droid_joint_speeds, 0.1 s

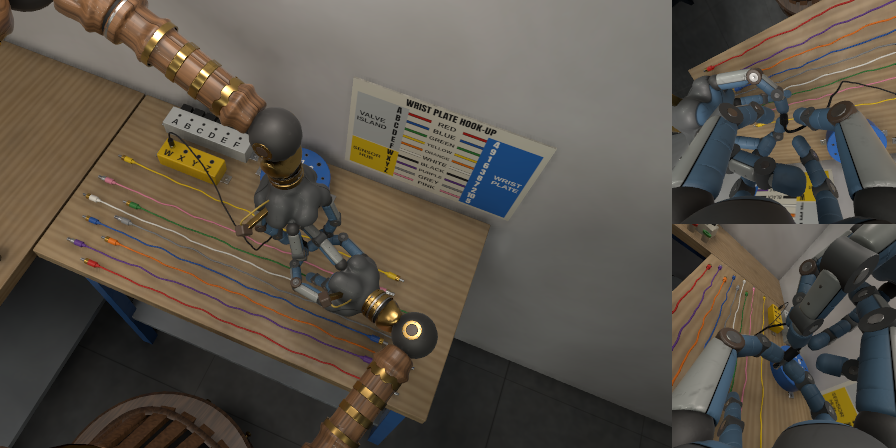R joints 75 12 -70 99 90 -88 13, 594 -82 191, 12 98 -18, 99 -12 0, 7, tips 0 -14 163, 115 0 177, 0 12 161, -124 0 174. L joints 19 98 -111 105 95 -57 30, 595 -79 239, -2 -19 -98, -61 78 -14, 43, tips 0 31 179, 31 0 179, 0 -31 179, -31 0 179. Torso joints 510. Base. Camera 214 -379 1243, 39 23 -89, 59 -81 5

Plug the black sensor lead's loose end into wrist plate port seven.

[0.01, -0.01, 0.00, 0.00, 0.00, -0.01, 0.00, 1.00, 0.000, 0.000, 0.000, 0.000, 0.000, 0.000, 0.000, 0.000, 0.000, 0.000, 0.000, 0.000, -0.02, -0.12, -0.07, -0.05, -0.15, 0.08, 0.03, 0.83, 0.000, 0.000, 0.000, -0.015, 0.000, 0.000, 0.000, 0.000, 0.000, 0.000, 0.000, 0.000, 0.001, 0.000, 0.000, 0.00]
